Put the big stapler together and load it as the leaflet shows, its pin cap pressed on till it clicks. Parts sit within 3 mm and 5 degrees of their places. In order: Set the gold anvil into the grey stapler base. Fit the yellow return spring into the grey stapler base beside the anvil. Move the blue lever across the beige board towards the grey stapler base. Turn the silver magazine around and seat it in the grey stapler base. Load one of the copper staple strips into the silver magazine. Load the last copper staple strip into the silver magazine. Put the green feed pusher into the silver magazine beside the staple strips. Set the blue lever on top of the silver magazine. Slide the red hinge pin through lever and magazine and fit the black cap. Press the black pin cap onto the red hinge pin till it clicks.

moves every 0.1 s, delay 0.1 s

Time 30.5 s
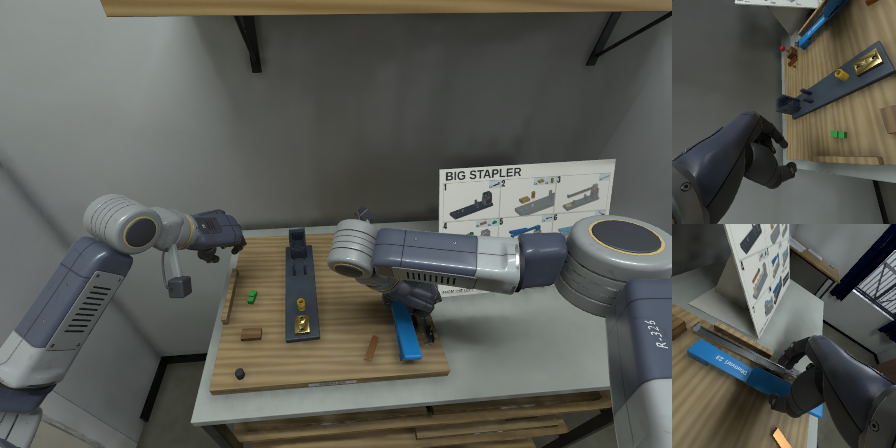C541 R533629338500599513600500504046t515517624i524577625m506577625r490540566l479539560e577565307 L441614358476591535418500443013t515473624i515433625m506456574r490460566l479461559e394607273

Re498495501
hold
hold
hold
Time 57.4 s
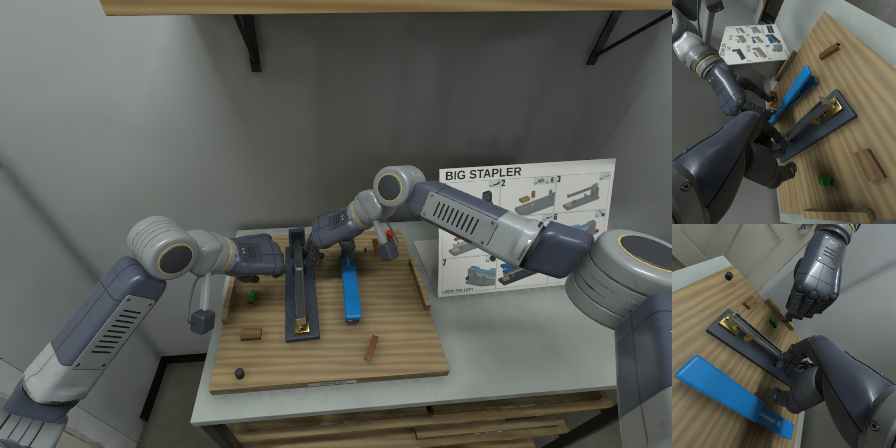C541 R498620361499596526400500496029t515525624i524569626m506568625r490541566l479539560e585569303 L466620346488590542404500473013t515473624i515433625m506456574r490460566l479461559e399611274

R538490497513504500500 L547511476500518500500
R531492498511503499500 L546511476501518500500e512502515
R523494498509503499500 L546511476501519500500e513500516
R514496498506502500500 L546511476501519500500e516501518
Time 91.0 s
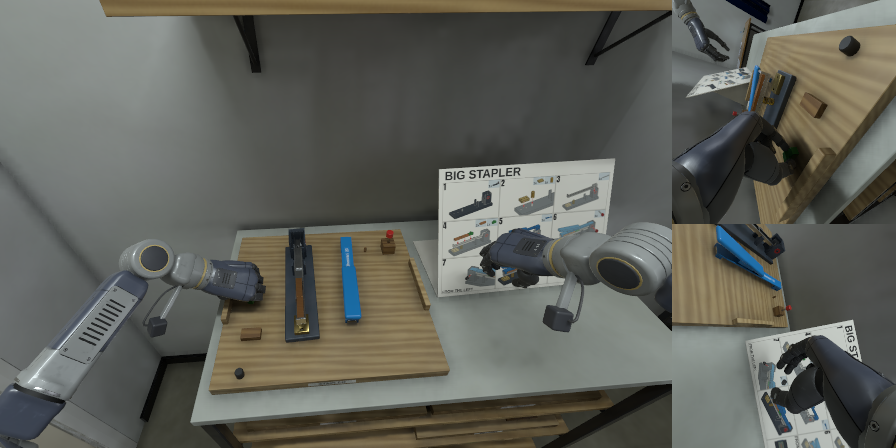C541 R580614344530591530430500571029t515525624i524569626m506568625r490541566l479539560e627558247 L451642352506589546401500513004t515468624i516440626m507457574r490460566l478461559e394611266

Lt500498500i500501500
Lt500497499i500505498
Lt501493498i501509497m500500498r500500498l501500498
Lt501489497i502512496m500500497r500500497
Lt501489496m500500497l501500497
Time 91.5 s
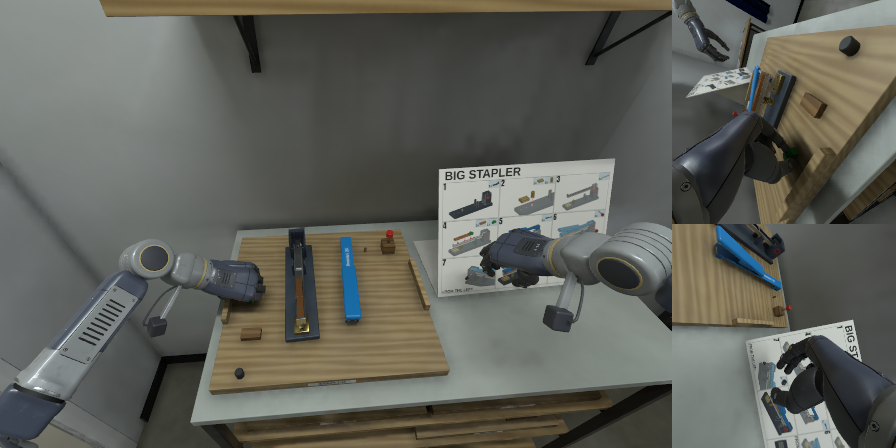C541 R580614344530591530430500571029t515525624i524569626m506568625r490541566l479539560e627558247 L451642352506589546401500513002t515467624i516442625m507457573r490460565l478461559e394611266

Lt501488496m500500497r500500497
Lm500500497r500500497l501500498
Lm500500497l501500498
Lt501489497m500500497r500500497l500500498
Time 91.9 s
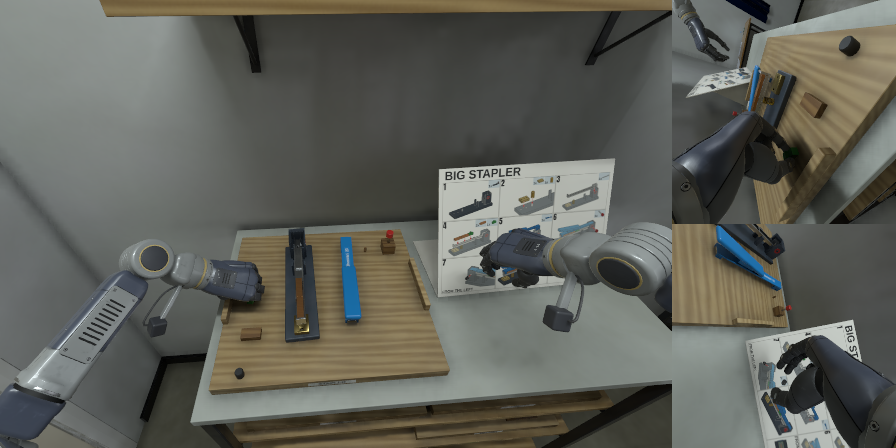C541 R580614344530591530430500571029t515525624i524569626m506568625r490541566l479539560e627558247 L451642352506589546401500513001t515466624i516443625m507457569r490460561l479461556e394611266

L501494499
L504486500500499501500m500500497r500499497l500500498e495492507
L513480502501496503500e495488513
L525478505501492504500
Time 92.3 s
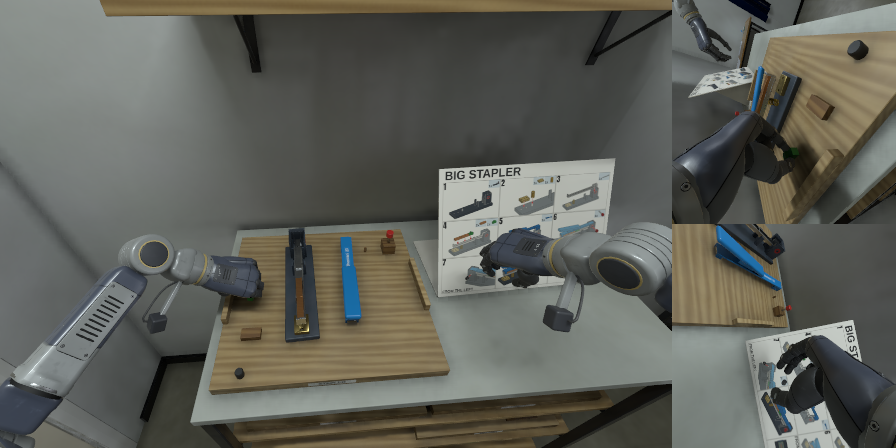C541 R580614344530591530430500571029t515525624i524569626m506568625r490541566l479539560e627558247 L452638352505589546401499512001t515466624i516443625m507457566r490460558l479460553e393609267

L535478508500490506500m500499498r500499499l500499499
L541477510500488507500
L541477509501488507500
L537479508501489506500m500499499r499499499l500499499
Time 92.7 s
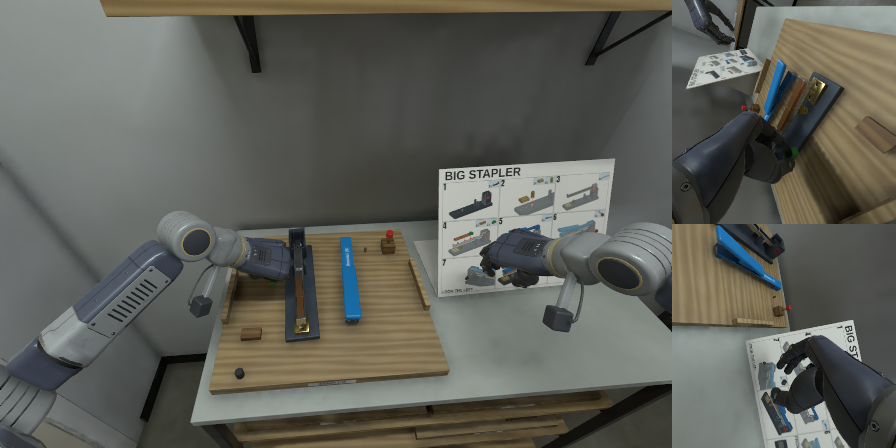C541 R580614344530591530430500571029t515525624i524569626m506568625r490541566l479539560e626558247 L467628356489588545401490496001t515466624i516443625m507456563r490459557l478460552e394603280

L528486506500491504500
L518496503500494502500e512490520
L509502501500497501500
L503502500
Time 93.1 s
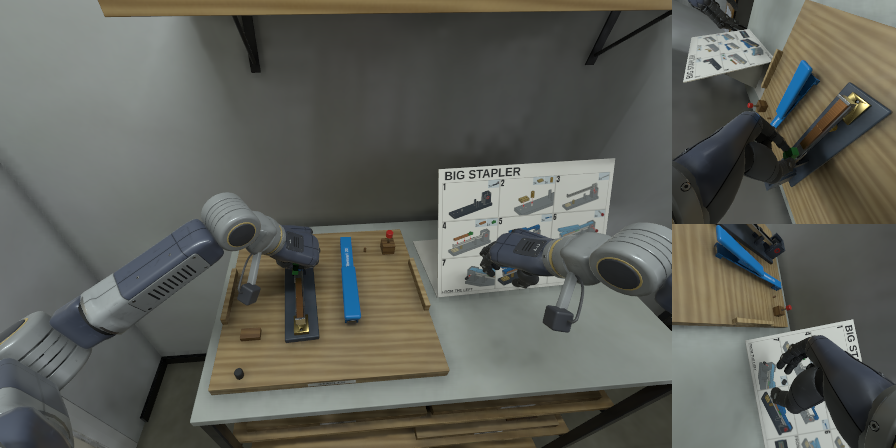C541 R580614344530591530430500571029t515525624i524569626m506568625r490541566l479539560e626558247 L477624359479587544402484485002t515466624i516443625m507455563r490458556l478459551e401596294

L500501500
hold
L500500499
L500500499500499500500
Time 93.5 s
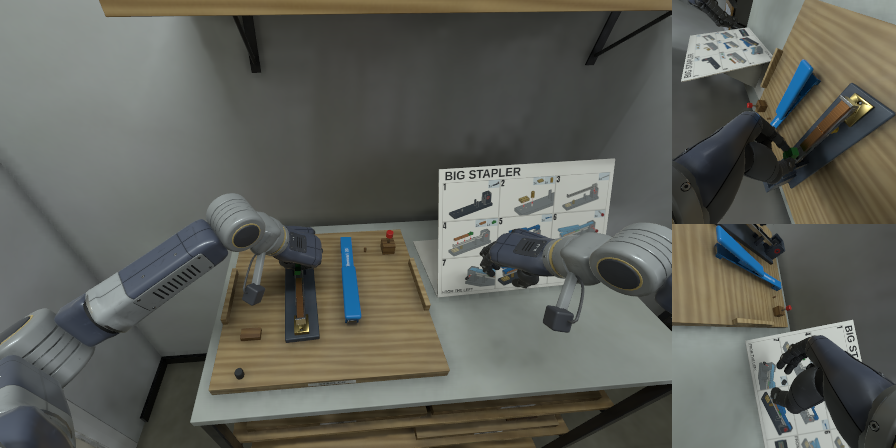C541 R580614344530591530430500571029t515525624i524569626m506568625r490541566l479539560e626558247 L478625359478587544403483485002t515466624i516443625m507455563r490458556l478459551e402596295

hold
hold
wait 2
L499503499501500500500
L499506500502500500500
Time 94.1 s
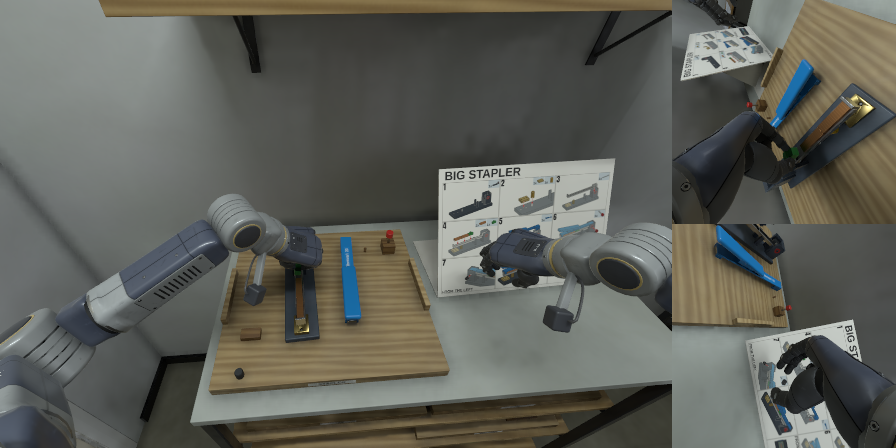C541 R580614344530591530430500571029t515525624i524569626m506568625r490541566l479539560e626558247 L478625359478587543403483484002t515466624i516443625m507455563r490458556l478459551e402596295

L499506500502500500500
L500505499
L500503498
L500501497
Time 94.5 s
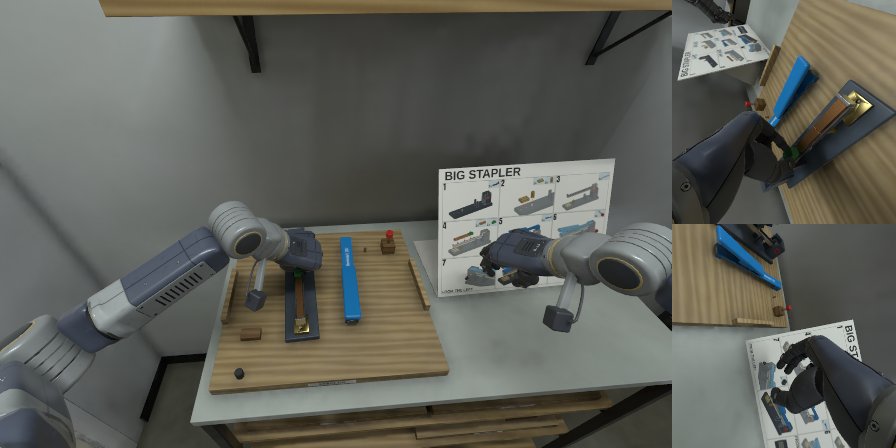C541 R580614344530591530430500571029t515525624i524569626m506568625r490541566l479539560e626558247 L478627359478586545403484483002t515466624i516443625m507455563r490458556l478459551e402598294

L500501497
L500503498
L500502499
L501501499
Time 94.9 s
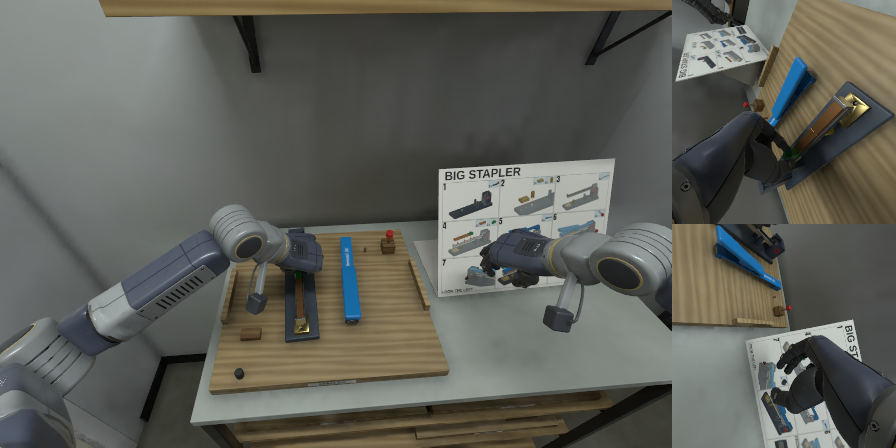C541 R580614344530591530430500571029t515525624i524569626m506568625r490541566l479539560e626558247 L478628359478586545403484484002t515466624i516443625m507455563r490458556l478459551e402599293

L501500499500500499500
L500500499501500497500
L498501499501500492500t503489496r500499499
L496502499502500487500
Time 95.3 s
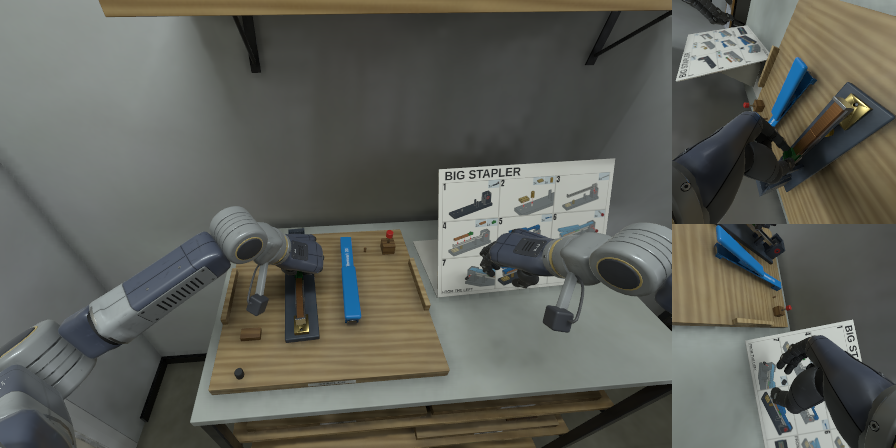C541 R580614344530591530430500571029t515525624i524569626m506568625r490541566l479539560e626558247 L479629359479587545402486483002t515466624i516443625m507455563r490458556l478459551e402600293

L496502499502499489500
L497500499501500493500
hold
L499500499
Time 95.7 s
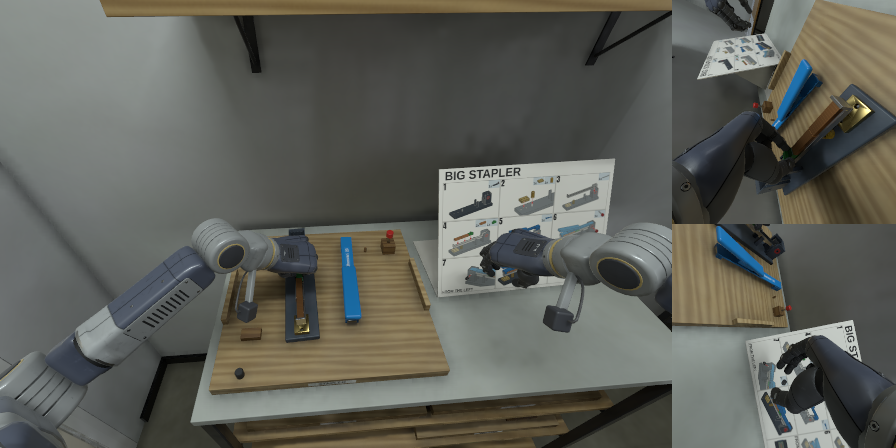C541 R580614344530591530430500571029t515525624i524569626m506568625r490541566l479539560e627558247 L478630359492588547401501483002t515466624i516443625m507455563r490457556l478459551e400606285

hold
hold
Lt501492498i501508497
Lt500497499i500503499
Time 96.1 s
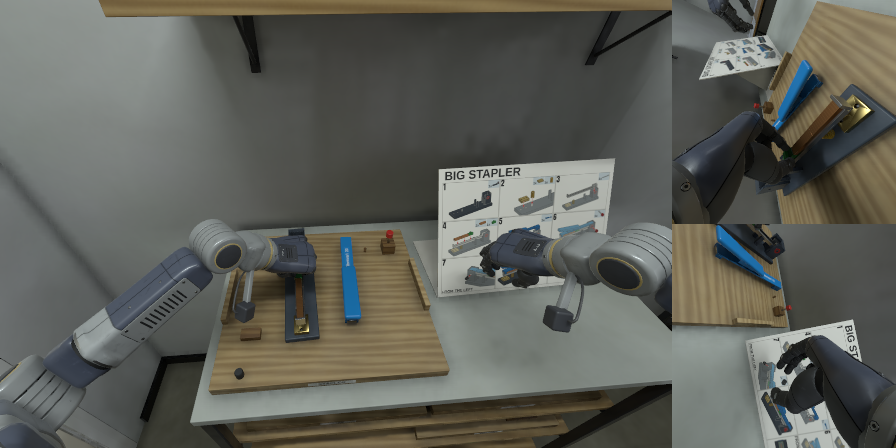C541 R580614344530591530430500571029t515525624i524569626m506568625r490541566l479539560e626558247 L478630359493588547401501483002t516466624i516443625m507455563r490457556l478459551e400606284

Lt500501500i500499500
Lt500502500i500498500
Lt500503500i500497500
Lt501504500i500496500
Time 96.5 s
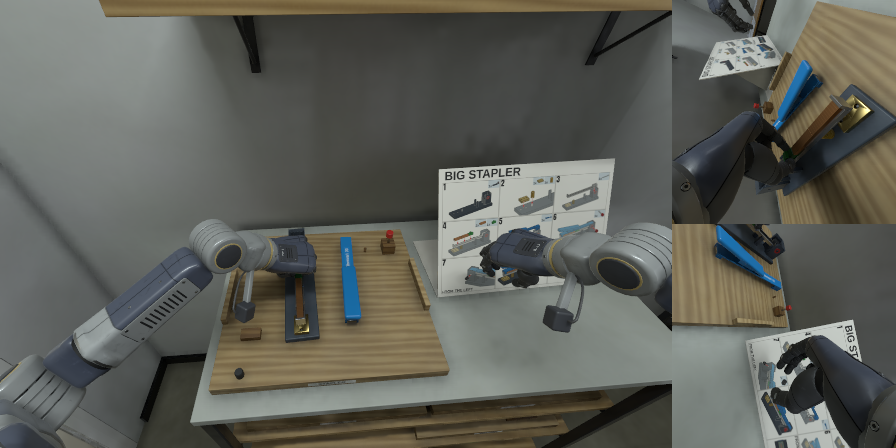C541 R580614344530591530430500571029t515525624i524569626m506568625r490541566l479539560e626558247 L478630359493588547401501483005t515468624i516441625m507455563r490457556l478459551e400606284

hold
Lt500501500i499496500m500500502r500501502l501501502
Lt499501500m500501506r500502506l500501503
Lm499501508r500501505l501503504
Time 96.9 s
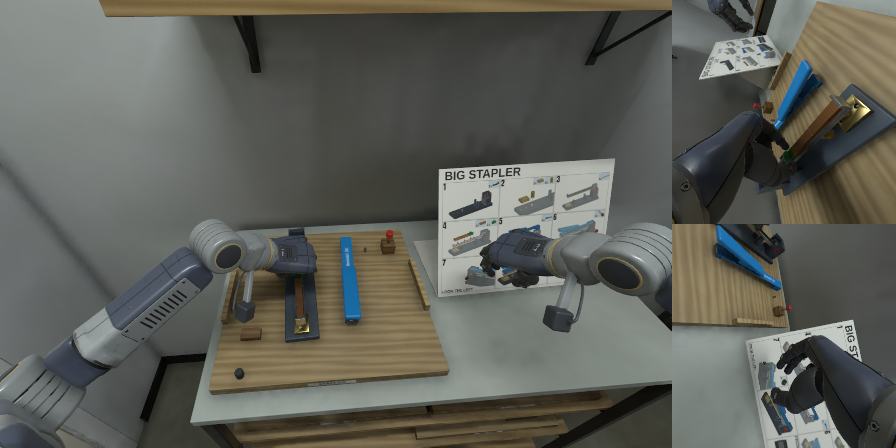C541 R580614344530591530430500571029t515525624i524569626m506568625r490541566l479539560e626558247 L478630359493588547401501483010t516471624i516436625m507455564r490458557l478459552e400606284

R498500499500499500500t500496500i500504499m500505500 L499498499m499501504r500501503l500501505
R490501501499497500500t500491500i500509499m500509500 L498491499500499500500m500500502r500500502
R481502503499494501500t500492500i500508500 L495483499500498500500m500500502r500500502l501500503
R473503504498491502500e496503520 L485482499499495500500r500500502l501500502
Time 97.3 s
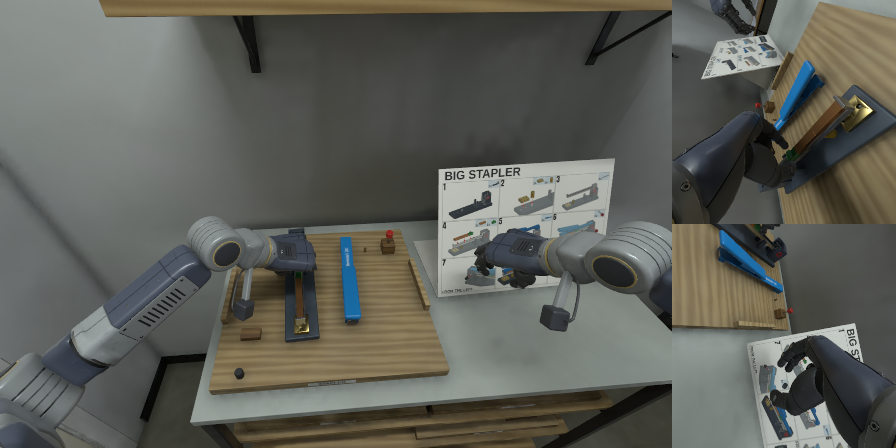C541 R577614345529591530428500569040t515520624i524574625m506574625r490541566l479539560e626558248 L477627359492588547402501482011t515471624i515435625m506456569r490459562l478461557e399605285

R466505505498489502500e495503524 L473484499499491499500m500500502r500500502
R459506507497487502500e492506531 L464485498498488499500m500500502r500500502l500500501e485494487
R455506508497485502500e489510535 L458486498498486500500m500500502r500500502l500500501e485493486
R453506508497485502500e486511537 L457487499498485500500m500500502e487494485
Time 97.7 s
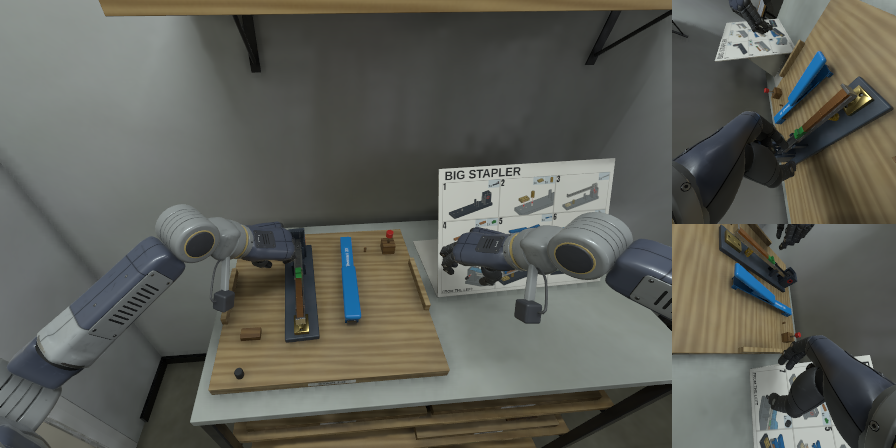C541 R561617348520593530417500555046t515516624i524577625m506577625r490541566l479539560e624560258 L465620358487589544405501468011t515471624i515435625m506456572r490459564l479461559e395602282

R453507508496485503500e483511538 L458487499498486500500m500500502
R453507508496484503500e479512539 L463488499498488500500r500501501
R453507509496484502500e476512539 L470491499498489500500
R452507509496484501500e472512539 L477493499499492500500
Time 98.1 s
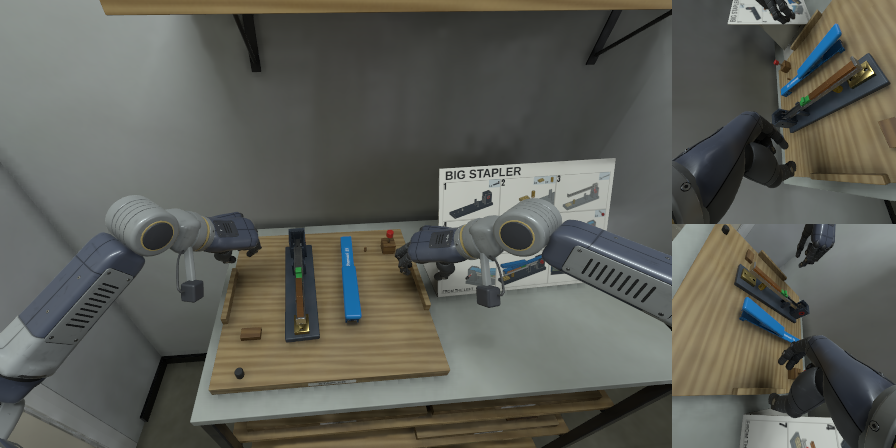C541 R540620352510595528406500534046t515516624i524577625m506577625r490541566l479539560e617564275 L448615358479590537413500450011t515471624i515435625m506456574r490460566l478461560e390600275

R453507508496484501500e469513537 L483494498499494500500
R454506508496485501500e467512534 L491496499
R456507508496486501500e465512531 L497499499500499500500
R461506507497487501500e466512526
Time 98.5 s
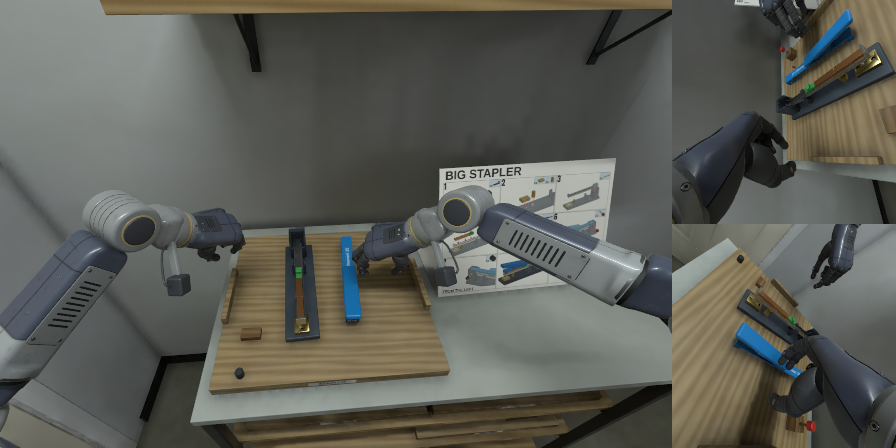C541 R519623355503597523401500511046t515516624i524577625m506577625r490541566l479539560e604569291 L441613358476591535417500444011t515471624i515435625m506456574r490460566l478461560e388599273

R468506506498489501500e469510521
R479509503498493500500e478508513
R489510501499497500500e487506507
R496507500
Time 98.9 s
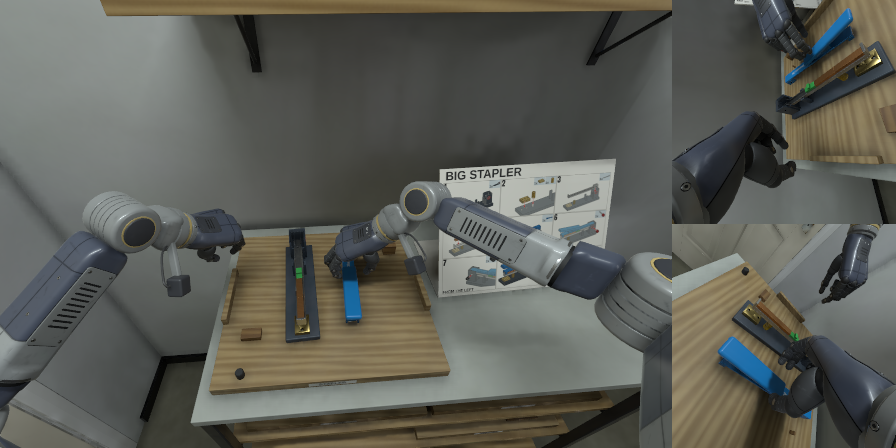C541 R507628358500598519400500497046t515516624i524577625m506577625r490541566l479539560e591573300 L441614357476591535417500444011t515471624i515435625m506456574r490460566l478461560e388599272

hold
hold
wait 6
R502499499 L502499499
hold
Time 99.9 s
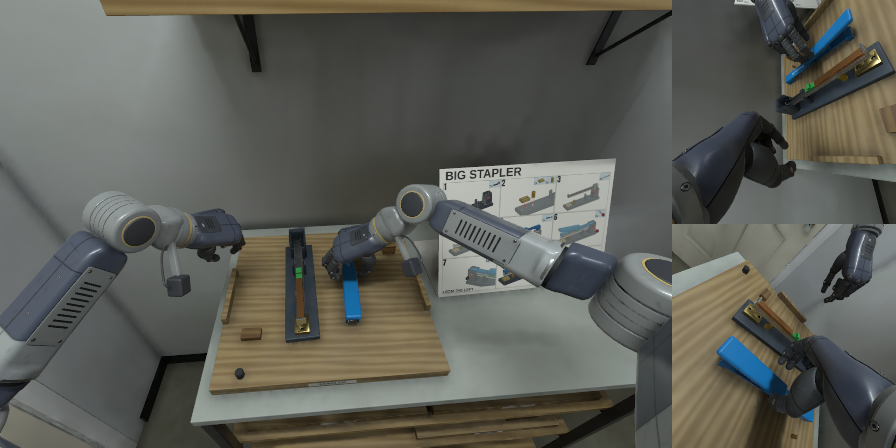C541 R506629358499598519400500497046t515516624i524577625m506577625r490541566l479539560e590574300 L441614357476591535417500444011t515471624i515435625m506456574r490460566l478461560e388599272

hold
hold
R501508499
R501515500
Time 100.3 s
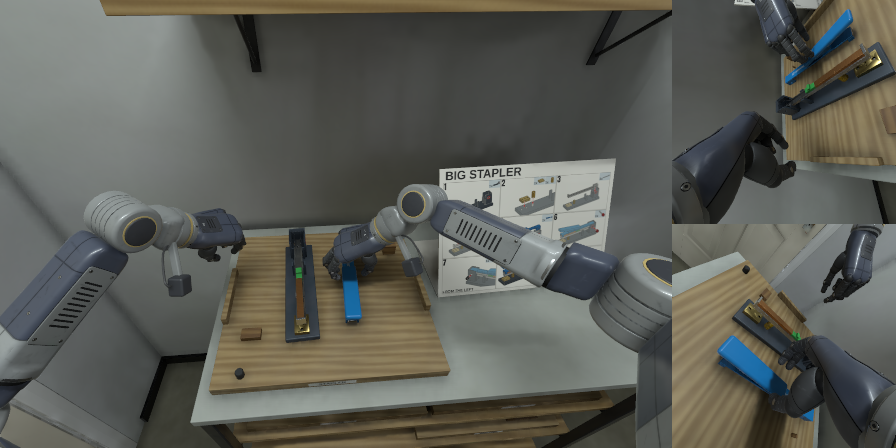C541 R507629358499598520400500497046t515516624i524577625m506577625r490541566l479539560e590574300 L442614358476591535417500444011t515471624i515435625m506456574r490460566l478461560e388599272

R501517500
R501514499
R501508499500499500500
hold
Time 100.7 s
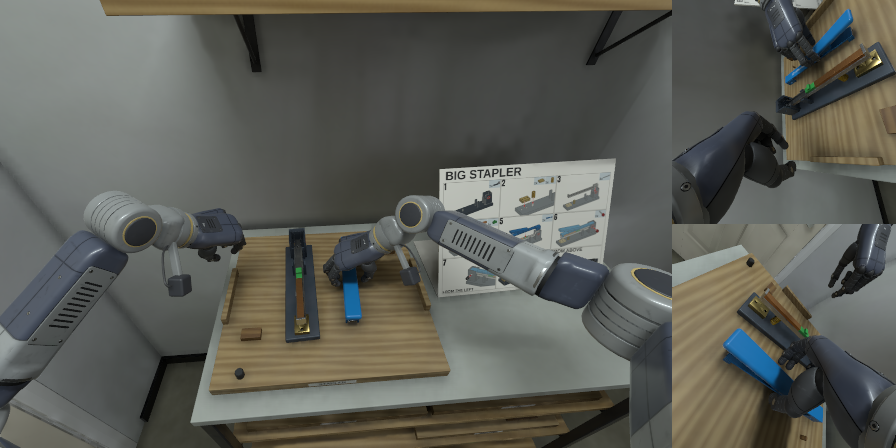C541 R507635358499598519400500497046t515516624i524577625m506577625r490540566l479539560e589578300 L442614358476591535417500444011t515471624i515435625m506456574r490460566l478461560e388599272

hold
Rt500505500i500496500m500496500
Rt500512500i500488500m500489500
Rt500512500i500488500m500489500
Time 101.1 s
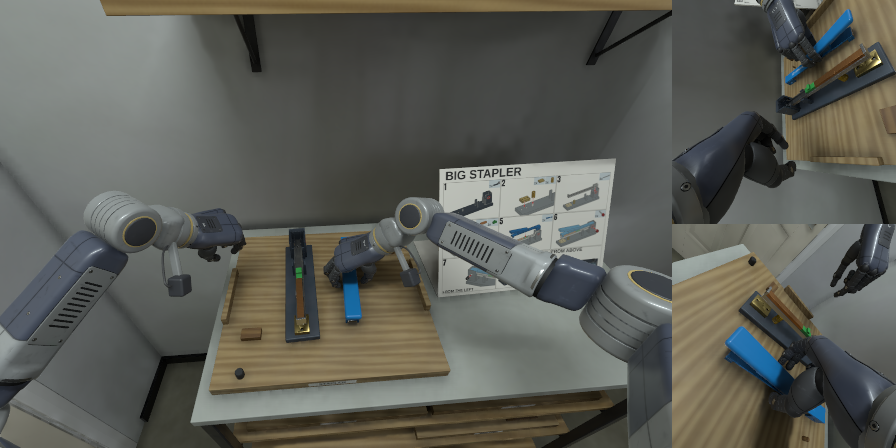C541 R507636358499598519400500496042t515519624i524575625m506575625r490540566l479539560e589579300 L442614358476591535417500444011t515471624i515435625m506456574r490460566l478461560e388599272

Rt500504500i500495500m500496500
Rt501505499i499499499m500500499l500500499
Rt501515496i499495498m500496498r500500497l500500497
Rt502524492i498489496m500491496
Rt502522493m500490496r500500497
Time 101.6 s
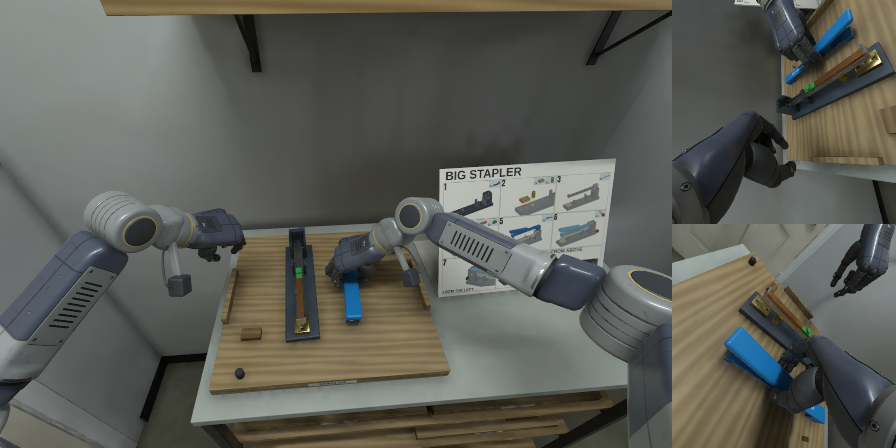C541 R507636358499598519400500496030t515525624i524570626m506570625r490540565l479539559e589579300 L442614358476591535417500444011t515471624i515435625m506456574r490460566l478461560e388599272

Rt502523493i498485497m500487496r500500497l501501498
Rl501501498
Ri499486497r500500497l501501498
Rm499488496r500500497l500500498
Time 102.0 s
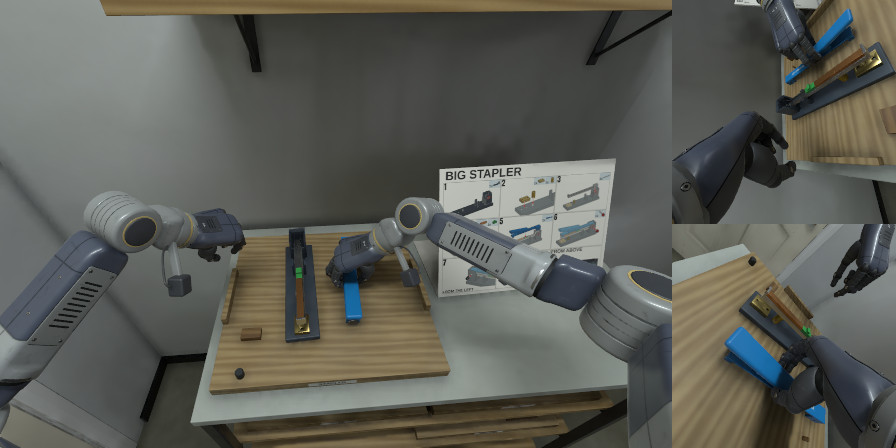C541 R507636358499598519400500496028t515526624i523569626m507569625r490540561l479540555e589579300 L442614358476591535417500444011t515471624i515435625m506456574r490460566l478461560e388599272

hold
Rr500501497l500500498
R500496499
R500493499
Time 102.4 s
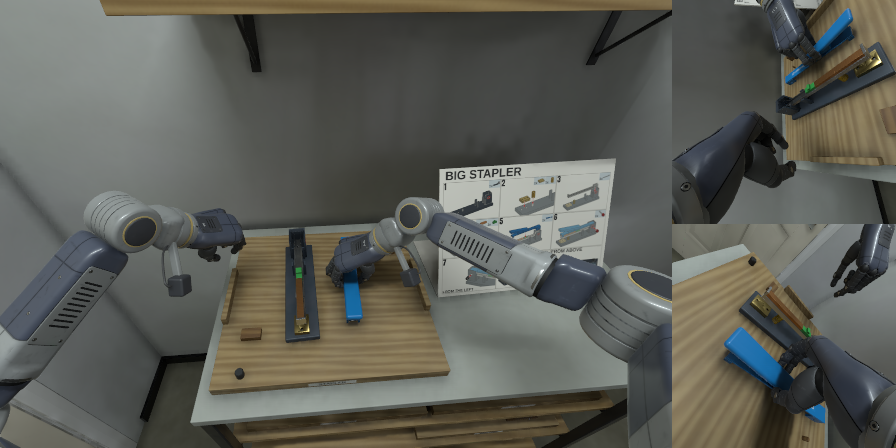C541 R507636358499598519400500496028t515526624i524569626m506569625r491541558l479540553e589579300 L442614358476591535417500444011t515471624i515435625m506456574r490460566l478461560e388599272

R500486498r499501499l500501499e502490501
R499480498
R496472498
R491468496500499501500r500501499l500501499
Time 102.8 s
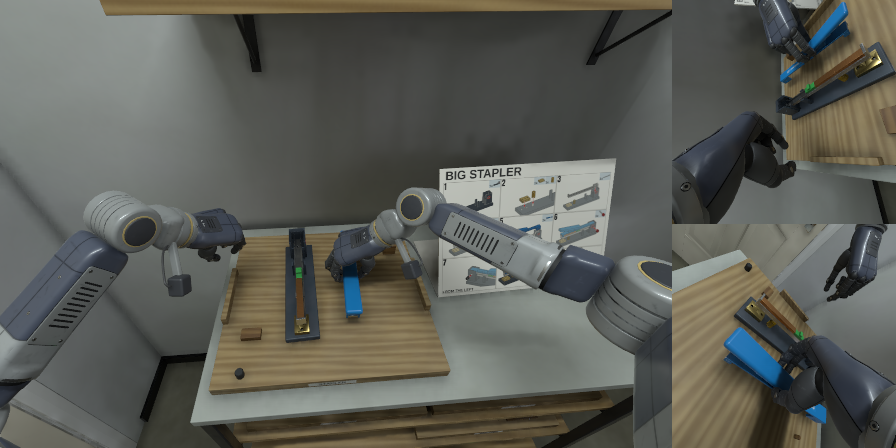C541 R506630358499598519400500496028t515526624i524569626m506569625r490542557l478541552e590575300 L442614357476591535417500444011t515471624i515435625m506456574r490460566l478461560e388599272

R482467493499498501500
R474469491498497500500e482481512
R467474490498497500500e477483513
R464481489498496500500e473488513
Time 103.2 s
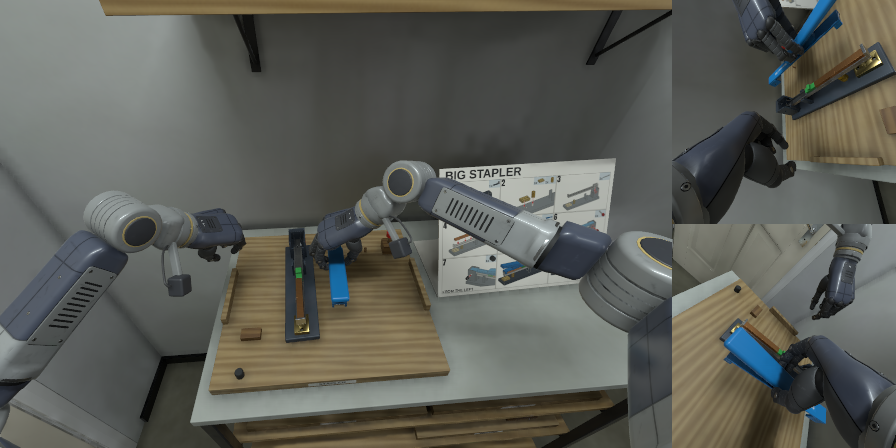C541 R497616355498598517400499493028t515526624i524569626m506569625r490543556l478542551e586568303 L442614357476591535417500444011t515471624i515435625m506456574r490460566l478461560e388599272

R466488489498496500500e474492511
R471493490498497500500
R478497492498498501500
R486500495
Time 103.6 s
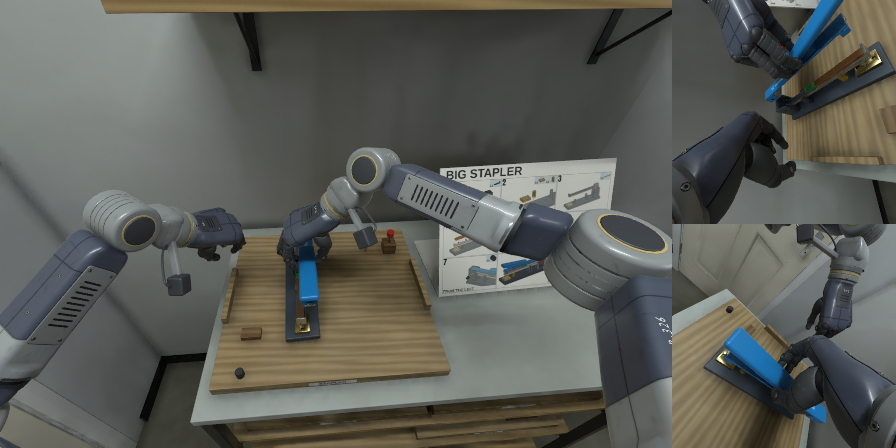C541 R483611351497599514401499487028t515526624i524569626m506569625r490543556l478542551e575564308 L442613357476591535417500444011t515471624i515435625m506456574r490460566l478461560e388599273

R493502496500499500500
R497502497500499500500
hold
hold
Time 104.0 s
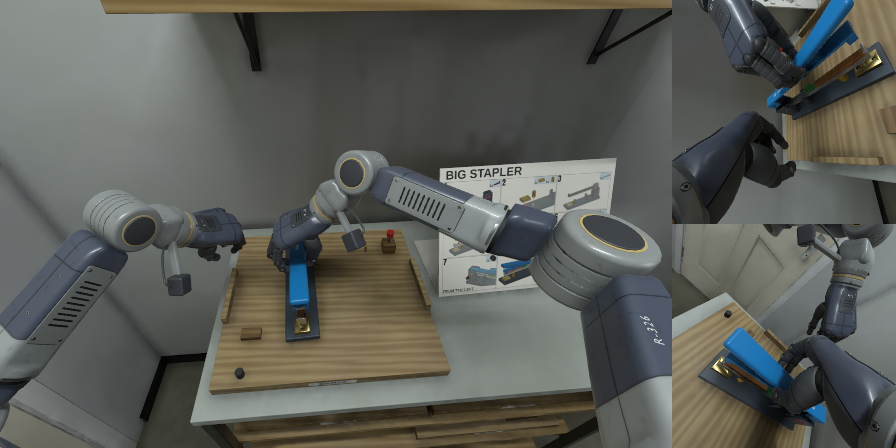C541 R480613350497599513401499486028t515526624i524569626m506569625r490543556l478542551e572565309 L442613357476591535417500444011t515471624i515435625m506456574r490460566l478461560e388599273

hold
R501499499
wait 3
R501503499
R501507500
R501508500
